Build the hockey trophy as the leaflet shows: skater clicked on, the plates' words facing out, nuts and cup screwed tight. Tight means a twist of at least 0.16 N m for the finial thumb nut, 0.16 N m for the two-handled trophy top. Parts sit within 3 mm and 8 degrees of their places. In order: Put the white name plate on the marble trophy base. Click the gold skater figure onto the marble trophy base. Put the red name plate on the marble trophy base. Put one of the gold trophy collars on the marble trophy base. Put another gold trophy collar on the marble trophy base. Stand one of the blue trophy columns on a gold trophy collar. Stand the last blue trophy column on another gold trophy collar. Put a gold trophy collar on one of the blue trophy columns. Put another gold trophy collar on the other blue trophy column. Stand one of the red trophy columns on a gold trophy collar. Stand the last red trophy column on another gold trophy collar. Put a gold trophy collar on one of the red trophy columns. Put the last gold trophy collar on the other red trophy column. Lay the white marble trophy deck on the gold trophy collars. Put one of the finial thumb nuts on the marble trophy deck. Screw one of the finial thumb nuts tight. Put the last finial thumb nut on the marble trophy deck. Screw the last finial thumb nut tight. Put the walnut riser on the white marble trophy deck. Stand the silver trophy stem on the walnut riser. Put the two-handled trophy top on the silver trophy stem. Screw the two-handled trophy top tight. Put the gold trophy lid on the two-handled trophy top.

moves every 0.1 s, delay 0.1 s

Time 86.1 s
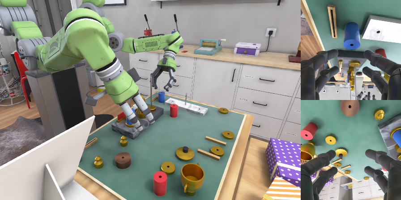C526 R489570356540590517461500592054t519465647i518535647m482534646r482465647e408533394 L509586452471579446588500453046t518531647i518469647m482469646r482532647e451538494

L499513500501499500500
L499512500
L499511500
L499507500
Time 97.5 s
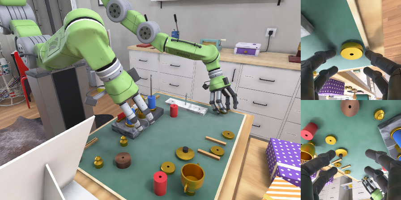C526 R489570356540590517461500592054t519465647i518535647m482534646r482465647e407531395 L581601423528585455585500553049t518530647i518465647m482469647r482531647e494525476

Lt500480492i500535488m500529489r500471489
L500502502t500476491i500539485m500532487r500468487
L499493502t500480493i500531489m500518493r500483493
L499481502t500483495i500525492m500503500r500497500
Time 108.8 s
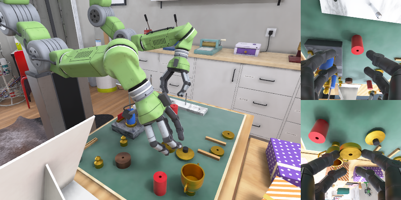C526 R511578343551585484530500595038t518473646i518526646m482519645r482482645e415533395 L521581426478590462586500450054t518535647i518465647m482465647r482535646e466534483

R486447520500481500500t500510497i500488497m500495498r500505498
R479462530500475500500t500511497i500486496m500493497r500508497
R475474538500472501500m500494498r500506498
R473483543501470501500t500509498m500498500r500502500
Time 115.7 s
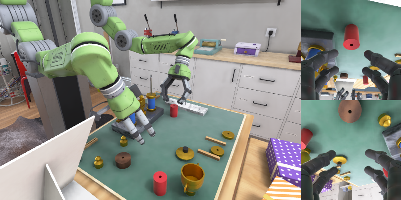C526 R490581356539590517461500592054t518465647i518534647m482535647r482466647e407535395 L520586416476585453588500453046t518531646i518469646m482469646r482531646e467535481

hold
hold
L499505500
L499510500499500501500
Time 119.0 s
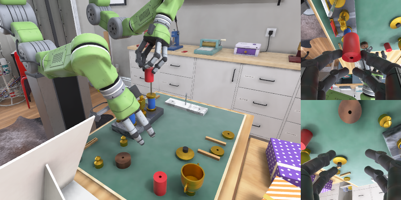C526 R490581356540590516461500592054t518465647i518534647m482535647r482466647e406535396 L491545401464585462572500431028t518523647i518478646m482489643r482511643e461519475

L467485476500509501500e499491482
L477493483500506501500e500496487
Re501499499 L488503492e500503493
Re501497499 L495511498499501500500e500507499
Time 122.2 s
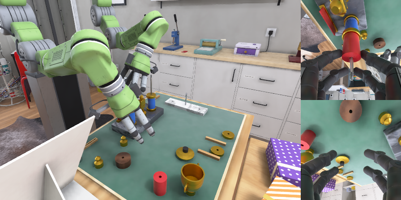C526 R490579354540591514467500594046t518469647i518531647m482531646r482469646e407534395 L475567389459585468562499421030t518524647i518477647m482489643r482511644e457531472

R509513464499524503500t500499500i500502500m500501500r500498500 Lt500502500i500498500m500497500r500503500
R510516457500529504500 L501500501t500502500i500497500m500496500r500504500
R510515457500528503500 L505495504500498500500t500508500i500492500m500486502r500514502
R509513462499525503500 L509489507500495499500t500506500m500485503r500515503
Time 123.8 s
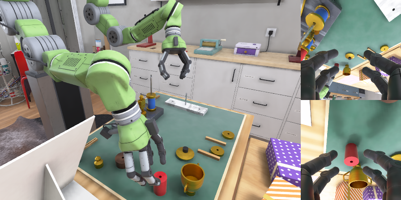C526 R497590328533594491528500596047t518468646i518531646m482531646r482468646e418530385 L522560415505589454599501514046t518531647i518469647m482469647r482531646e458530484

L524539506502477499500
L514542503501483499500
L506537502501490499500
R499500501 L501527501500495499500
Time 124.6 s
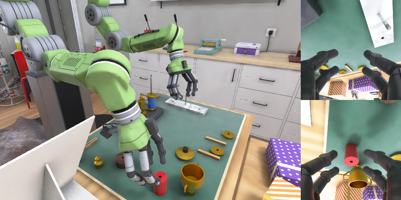C526 R497590328533594491528500596047t518468646i518531646m482531646r482468646e418530385 L532581418520590461589500545046t518531647i518469647m482469647r482531646e456536485

R500505501
R500509501500500501500
R500512501
R499512501
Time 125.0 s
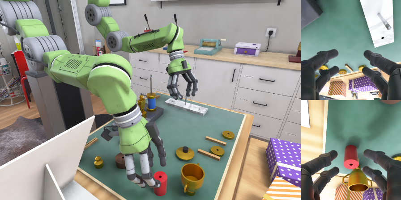C526 R498592328533594491528500596047t518468646i518531646m482531646r482468646e419530384 L532581418520590461589500545046t518531647i518469647m482469647r482531646e456536485

R499512501
R499511501
hold
R499502501
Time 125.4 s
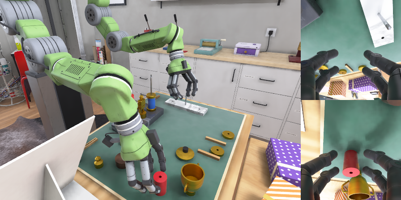C526 R497597328532594491528500596047t518468646i518531646m482531646r482468646e419531384 L532581418520590461589500545046t518531647i518469647m482469647r482531646e456536485

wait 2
Rt500505500i500495500m500495500r500505500
R499500500500499499500t500511500i500489500m500490500r500511500
Rt500511500i500489500m500489500r500511500
Rt500505498i500492498m500492498r500508498
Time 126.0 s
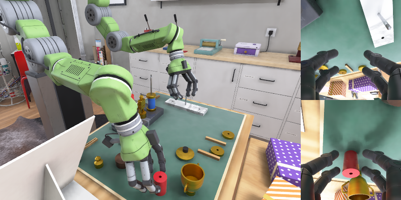C526 R497597328533594491527500596038t518473647i518527647m482527646r482472646e419531384 L532581418520590461589500545046t518531647i518469647m482469647r482531646e456536485

R500501501t500512495i500481493m500481493r500519493
R500499501t500518492i500473487m500471487r500529487
R500490501500498500500i500477490m500471488r500529488
R499481502500495500500t500507498i500490496m500473489r500527489
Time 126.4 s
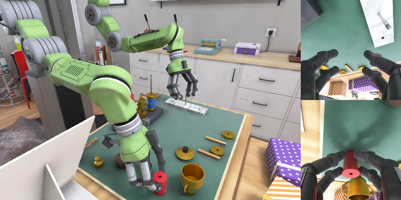C526 R498597328533594491527500596003t518488642i518507641m482522645r482478646e419531384 L532581418520590461589500545046t518531647i518469647m482469647r482531646e456536485

R498476506500492500500t500500501i500500502m500480493r500521493
R498473514500490500500t500493503i500510504m500490497r500511497
R497467527500490500500t500489505i500517507m500498502r500503501
R496463540500490500500t500491504i500515506r500504501
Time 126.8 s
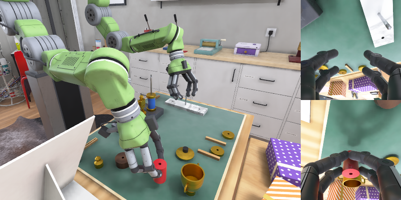C526 R497587331534594494516500599000t518489643i518505641m482521645r482477646e417530385 L532581418520590461589500545046t518531647i518469647m482469647r482531646e456536485

R495462547500490500500i500509504m500496501r500505501e490501520
R495463550501490501500r500506499e491500519
R496465552501490501500m500494499r500507499e495498517
R497466552501488501500m500493498r500507498e494494516 Le502503499
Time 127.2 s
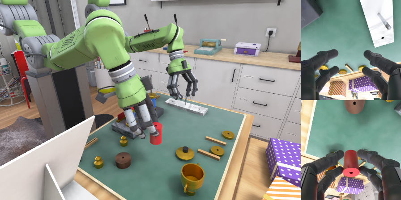C526 R495570350535594498502501600023t518481646i518519647m482523648r482477648e412531394 L532581418520590461589500545046t518531647i518469647m482469647r482531646e456536485

R497468553501486501500r500508498
R498471554502483501500m500492498
R500473556502479500500m500491497r500509497
R502475557501476500500
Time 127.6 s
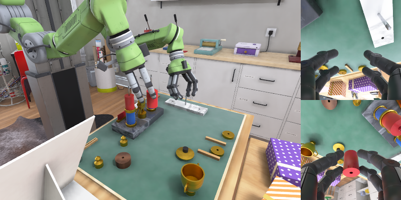C526 R493556373534594505481501598023t518481646i518519647m482523648r482477648e408528402 L532581418520590461589500545046t518531647i518469647m482469647r482531646e456537485

R504478558501473501500m500490497r500510497
R505482559501470501500m500490497r500510497
R506485557501469500500m500489496r500511496
R505488551501471500500
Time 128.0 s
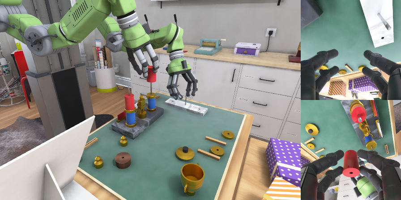C526 R494546398529594518445501584023t518481646i518519647m482523648r482478648e410523406 L532581418520590461589500545046t518531647i518469647m482469647r482531646e456537485

R503492539501476501500m500488496r500512496
R502497526501483501500r500512496
R501505514501490500500m500487496r500513496
R499512504501495499500
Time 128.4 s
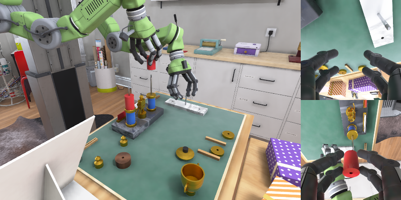C526 R495542415520594527419500559023t518481646i518519647m482522647r482478647e414519409 L532581418520590461589500545046t518531647i518469647m482469647r482531646e456537485

R498510500m500486496r500514495
hold
Rm500485495
Rr500515495
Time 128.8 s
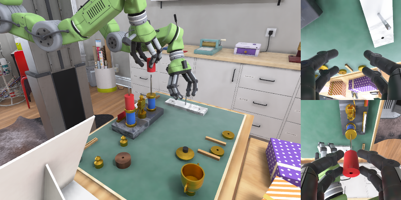C526 R495545416519594529417500555023t518481646i518519647m482522647r482478647e414521409 L532581418520590461589500545046t518531647i518469647m482469647r482531646e456537485

Rm500484495
R499504500500500501500r500516495
R498508500m500483495
R498511500
R499512500m500482494r500517494
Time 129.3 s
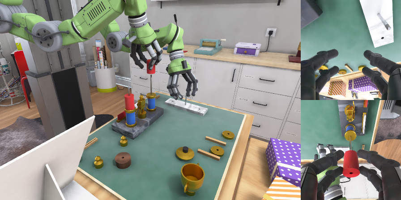C526 R495547416518594529417499556023t518481646i518519647m482522647r482478647e414521409 L532581418520590461589500545046t518531647i518469647m482469647r482531646e456537485

R499513500
R499512500500500500500m500482494r500518494
Rm500481494
R499502500m500481493r500519493
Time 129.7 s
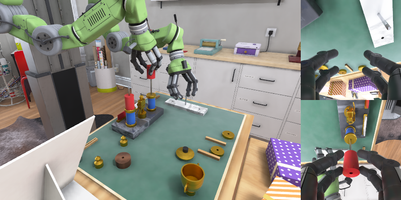C526 R495552416518594529417499555023t518481646i518519647m482522647r482478647e413524409 L532581418520590461589500545046t518531647i518469647m482469647r482531646e456537485

Rm500480493
hold
R499501501r500520493
Rm500479493
R499508500m500479492r500521493
R499522500
R499532500m500478492r500522492
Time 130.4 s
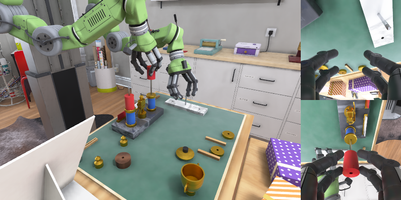C526 R495554416518594529417499555023t518481646i518519647m482522647r482478647e413525409 L532581418520590461589500545046t518531647i518469647m482469647r482531646e456537485

R498536500
R498532501r500523492
R499522501m500477491
R499512500r500523491
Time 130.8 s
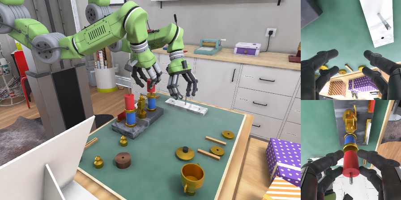C526 R495568416518594529417499555023t518481646i518519647m482522647r482478647e410531410 L532581418520590461589500545046t518531647i518469647m482469647r482531646e456537485

Rr500524491
Rm500476491
hold
Rr500525490
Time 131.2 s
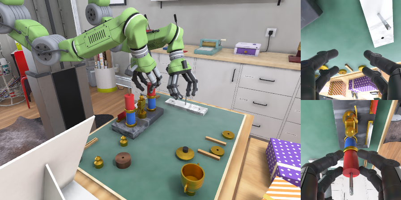C526 R495571416518594529417499555023t518481646i518519647m482522647r482478647e410533410 L532581418520590461589500545046t518531647i518469647m482469647r482531646e456537485

Rt500494500i500506500m500482492r500519492 L500498500t500505500i500496500m500495500r500505500
Rt500488500i500512500m500488494r500512493 L501493499498499499500
Rm500490494r500511493 L506492493495496497500m500496500
Rt500494500m500491495r500509494 L514496486492494496500
Rm500493496r500508496 L523501477490493495500
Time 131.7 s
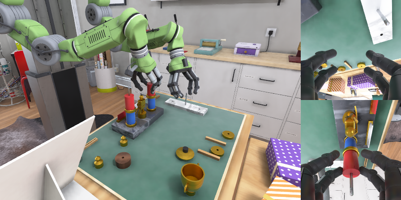C526 R495571416518594529417499555042t518471647i518528647m482522645r482478645e410533410 L534579417523588458588500548053t518535647i518466647m482465647r482535646e456537485

Rm500494497r500506497 L531506469489493493500
R499496500m500496498r500505498 L535510462490493493500
R499488500m500497499r500503499 L535514459492494495500
R498480500501502500500m500499500r500502500 L534517459495496496500
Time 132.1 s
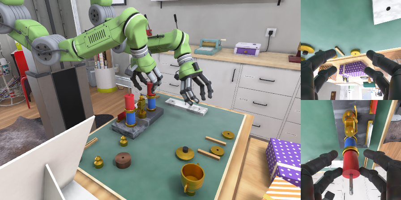C526 R495570416518594529417499556046t518469647i518531647m482523644r482477644e410532410 L547581404534579449583500556054t518536647i518465647m482465647r482535646e463537480

R497475500501505499500m500500501r500501501 L533519459497497496500
R497475490501508499500m500502501r500499501 L531518462497498497500
R498478474502510499500m500502501r500498501 L526516467497498498500
R498483459502511499500m500502501r500494502 L518514475498498498500
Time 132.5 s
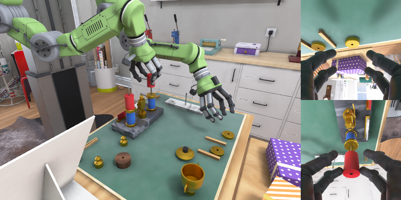C526 R494560414521594528421500561046t518469647i518531647m482525645r482477645e410529410 L563588387540574446580500560054t518536647i518465647m482465647r482535646e477531467

R498489449502512498500m500503501r500493502 L510512486498499498500
R497496445502513498500m500504501 L504508494
R494504444501513498500 L501504499500499499500
R492512446500513498500m500502500
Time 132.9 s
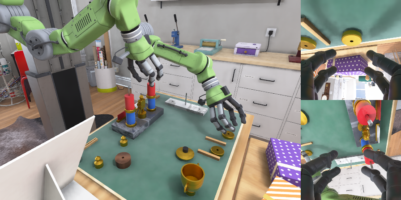C526 R495555393529592527433499575046t518469647i518531647m482529646r482470647e410527404 L569593379542572445579500561054t518536647i518465647m482465647r482535646e485525460

R490519448500513498500
R489526450500514498500m500501500
R489531453500514498500
R491534461500511499500
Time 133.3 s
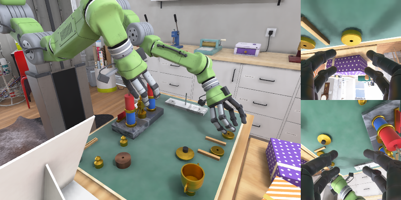C526 R492562370536591522449499586046t518469647i518531647m482530646r482470647e409529398 L569593379543572446579500562054t518536647i518465647m482465647r482535646e485525460

R493536473499508499500
R495533485499505499500 L499500501
R497528495
R499519500
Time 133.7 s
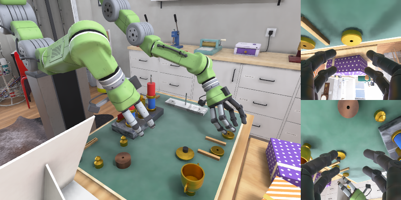C526 R490576357539590519460498592046t518469647i518531647m482531646r482470647e407534395 L569593379543572446579500562054t518536647i518465647m482465647r482535646e485525460

hold
hold
hold
R499501501
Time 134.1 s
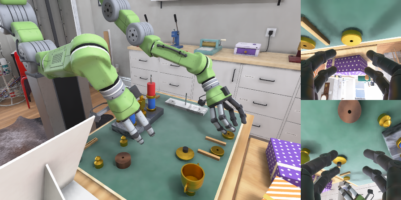C526 R490581356540590518461499592046t518469647i518531647m482531646r482470647e406535395 L569593379543572446579500562054t518536647i518465647m482465647r482535646e485525460

L499501501
L499504501499500500500
L499508502
L500511502
L500512501
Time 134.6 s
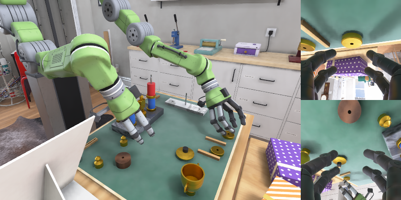C526 R490581356540590518461499592046t518469647i518531647m482531646r482470647e406535395 L569595379543572445579500562054t518536647i518465647m482465647r482535646e485525459

L499512501
L499510501
L499506501
hold
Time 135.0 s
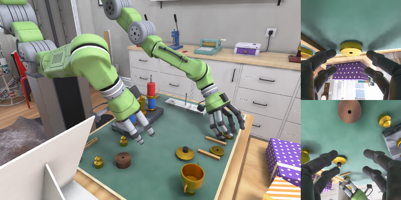C526 R490581356540590518461499592046t518469647i518531647m482531646r482470647e406535395 L569600379543572445579500562054t518536647i518465647m482465647r482535646e487523458

Li500499500
hold
L499501501
hold
Lt500494500i500506500m500506500r500495500
L498502501t500488500i500511500m500511500r500489500
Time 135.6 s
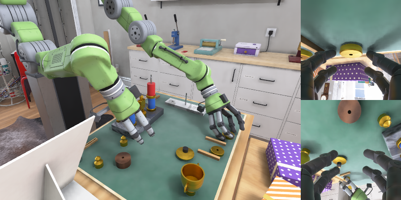C526 R490581356540590518461499592046t518469647i518531647m482531646r482470647e406535395 L569601379543572445579500562054t518536647i518465647m482465647r482535646e488523458

Lt500496499i500506499m500505499r500495499
Lt500489497i500520496m500517496r500483496
L500502502t500480493i500533489m500529490r500471490
Lt500476491i500537485m500533486r500467487
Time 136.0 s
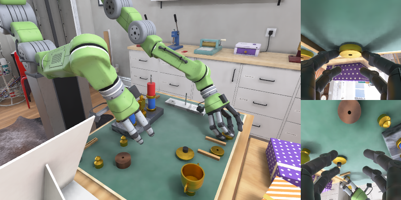C526 R489581356540590518461499592046t518469647i518531647m482531646r482470647e406535395 L569601379543572445579501562037t518526646i518473646m482478645r482522644e488523457

L500497502t500479492i500531488m500520491r500481492
L499489502t500484495i500525492m500502500r500498500
L497482502500502500500t500491498i500515497m500493504r500508504
L490481505500505500500t500497500i500505500m500485506r500515506
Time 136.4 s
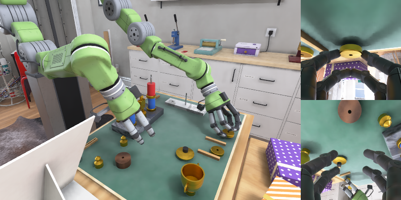C526 R490581356540590518461499592046t518469647i518531647m482531646r482470647e406535395 L569598380542572445579500561035t518525646i518474646m482494640r482507640e486525459

L482477510500510500500m500486505r500514505
L473469515500515500500m500490503
L467462518500519500500t500495499i500507499m500497501r500503501
L464459519499522500500t500493498i500510497m500503499r500498499
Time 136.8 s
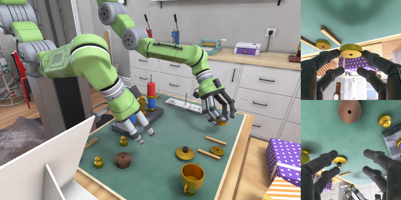C526 R490581356540590518461499592046t518469647i518531647m482531646r482470647e406535395 L559586384533572439588500547037t518526647i518473647m482480645r482520645e479531467

L462459518499523500500t500491498i500512497m500506499r500495499
L458462516500523501500
L455465513500524501500t500492498m500503499
L452468510500524501500t500493498i500510498m500499500r500500501
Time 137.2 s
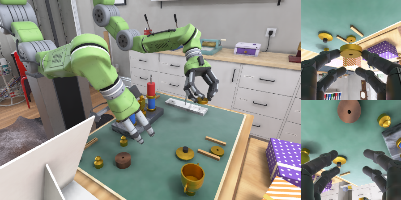C526 R490581356540590518461499592046t518469647i518531647m482531646r482470647e406535395 L541568391512572432599500516036t518526647i518474647m482485645r482516644e471534475

L448471508500524501500t500495499i500508499m500496501r500503501
L446475504500524501500t500496499i500507499m500495501r500504501
L444479501500523501500t500497499i500506499m500495501r500505501
L443482499500522501500i500505499m500496501r500504501
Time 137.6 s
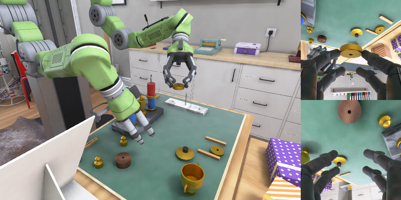C526 R490581356540590518461499592046t518469647i518531647m482531646r482470647e406535395 L518556393488572432598499482037t518526647i518473647m482481645r482519645e465533478

L442484497500522501500r500502500
L442486496500523502500t500494498i500508498m500502499r500498499
L444487496500522502500t500492498i500511497m500505498r500495498
L448489496500521501500t500491498i500512497m500506498r500494498
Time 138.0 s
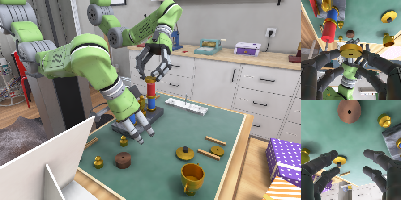C526 R489581356540590518461499592046t518469647i518531647m482531646r482470647e406535395 L493549391467572439588500452036t518526646i518473647m482480645r482520645e460531478

L457492497500519501500i500513497m500505499
L470497498500515501500t500492498i500512497m500502500r500498500
L483503499500511501500t500493498i500511497m500500501r500501500
L493509500500508501500t500495499i500508498m500496501r500504501
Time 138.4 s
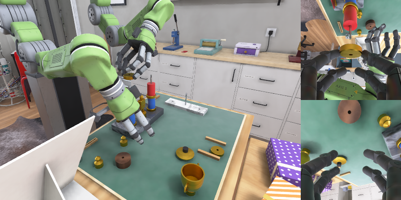C526 R489581356540590518461499592046t518469647i518531647m482531646r482470647e406535395 L477546390454572449574500433036t518526647i518474647m482485644r482516644e458529476

L498510500500505501500t500496499i500507498m500496501r500505501
Lm500496501
Li500506499
Lt500495499i500507499
